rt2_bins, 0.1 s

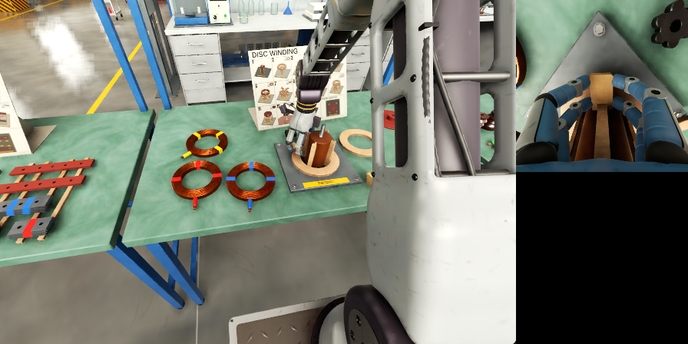R 848 -67 893, 0 0 -100, 69 -72 -1, 26, tips 19 -22 146, 18 20 146, -18 21 146, -18 -21 146. Base. Camera 294 176 1374, 68 -12 -72, -17 -99 0

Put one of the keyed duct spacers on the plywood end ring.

0 128 128 128 128 128 128 230 128 120 130 128 138 132 128 138 132 128 118 132 128 128 128
